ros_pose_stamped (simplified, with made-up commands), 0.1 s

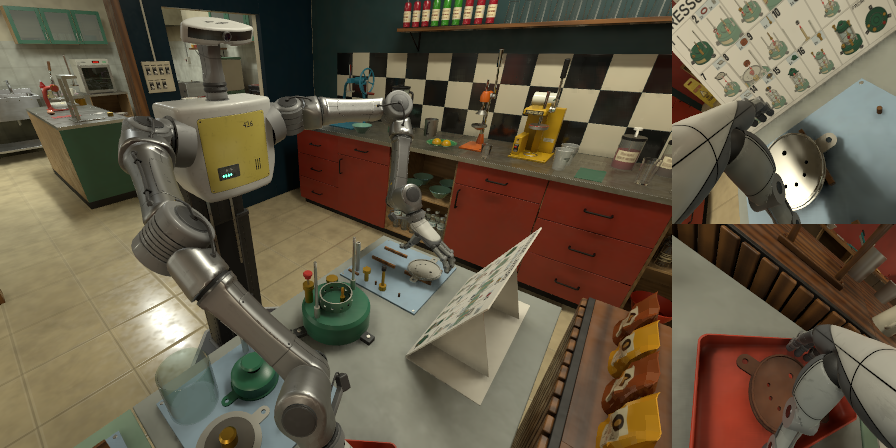R 845 -306 28, -8 2 -100, 100 -1 -8, 104, tips 8 -20 128, 25 123 129, 7 123 129, -11 123 126. L 603 354 59, -6 -1 -100, -100 1 6, 104, tips 6 39 115, 25 -142 113, 7 -141 113, -12 -141 110. Base. Camera 980 -506 700, -59 65 -48, 74 67 0
right_pose: {position: {x: 0.8447, y: -0.3063, z: 0.0275}, orientation: {x: -0.710, y: -0.703, z: 0.020, w: 0.037}}
right_gripper: {position: 0.1037}
right_thumb: {thumb_x: 0.0077, thumb_y: -0.0196, thumb_z: 0.1276}
right_index: {index_x: 0.0251, index_y: 0.1229, index_z: 0.1290}
right_middle: {middle_x: 0.0068, middle_y: 0.1231, middle_z: 0.1290}
right_ring: {ring_x: -0.0113, ring_y: 0.1231, ring_z: 0.1256}
left_pose: {position: {x: 0.6026, y: 0.3544, z: 0.0590}, orientation: {x: 0.704, y: -0.709, z: -0.020, w: 0.025}}
left_gripper: {position: 0.1037}
left_thumb: {thumb_x: 0.0057, thumb_y: 0.0391, thumb_z: 0.1149}
left_index: {index_x: 0.0251, index_y: -0.1416, index_z: 0.1125}
left_middle: {middle_x: 0.0066, middle_y: -0.1413, middle_z: 0.1133}
left_ring: {ring_x: -0.0115, ring_y: -0.1412, ring_z: 0.1104}
base: {forward: 0.0000, left: 0.0000, turn_left: 0.000}

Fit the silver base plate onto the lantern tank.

right_pose: {position: {x: 0.8448, y: -0.3062, z: 0.0275}, orientation: {x: -0.710, y: -0.703, z: 0.020, w: 0.037}}
right_thumb: {thumb_x: 0.0081, thumb_y: -0.0196, thumb_z: 0.1277}
right_index: {index_x: 0.0251, index_y: 0.1228, index_z: 0.1286}
right_middle: {middle_x: 0.0069, middle_y: 0.1230, middle_z: 0.1291}
right_ring: {ring_x: -0.0114, ring_y: 0.1232, ring_z: 0.1258}
left_pose: {position: {x: 0.6007, y: 0.3559, z: 0.0409}, orientation: {x: 0.704, y: -0.709, z: -0.020, w: 0.019}}
left_thumb: {thumb_x: 0.0067, thumb_y: 0.0311, thumb_z: 0.1229}
left_index: {index_x: 0.0251, index_y: -0.1316, index_z: 0.1225}
left_middle: {middle_x: 0.0066, middle_y: -0.1312, middle_z: 0.1233}
left_ring: {ring_x: -0.0118, ring_y: -0.1363, ring_z: 0.1156}
